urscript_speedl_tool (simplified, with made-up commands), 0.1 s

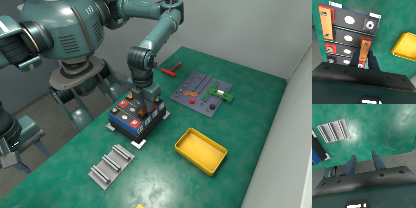R -335 434 210, 0 100 0, -59 0 -81, 46. L -58 496 446, 0 100 0, 80 0 -60, 23. Base. Camera 1425, -3 73 68, 100 4 0

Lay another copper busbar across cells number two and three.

right: speedl(in_tool([0.000, 0.000, 0.000, 0.00, 0.00, 0.00]), a=5)
right: rq_move(149)
left: speedl(in_tool([-0.010, 0.001, 0.041, 0.00, 0.00, 0.00]), a=5)
left: rq_move(209)
set_base([0.000, 0.000, 0.00])
